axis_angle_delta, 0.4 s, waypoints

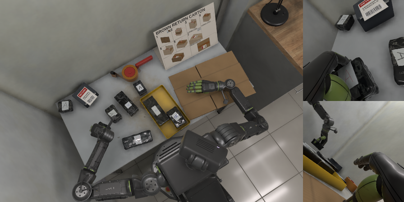R 372 -274 73, 45 70 -55, 13 56 82, 96, tips 15 -14 121, 21 106 124, 4 106 125, -13 107 122, -28 104 102. L 455 337 70, -1 -5 -100, -83 -56 4, 75, tips 15 -2 125, 21 -98 127, 4 -86 125, -12 -90 122, -28 -92 108. Base. Camera 52 121 1482, 27 -9 -96, -51 -86 -6

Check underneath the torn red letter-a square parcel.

right position: 0.0 0.0 -0.1; rotation: 0.88 -0.48 0.06 0.3; thumb: 0.1 -0.1 -0.1
left position: 0.0 -3.7 5.9; rotation: -0.99 0.16 0.00 23.7; gripper: 6.0; thumb: 0.0 -3.2 -0.1; index: -0.1 1.6 0.3; middle: 0.0 1.3 -0.2; ring: -0.1 0.0 0.0; little: 0.1 0.2 0.1
base: 0.0 0.0 0.0
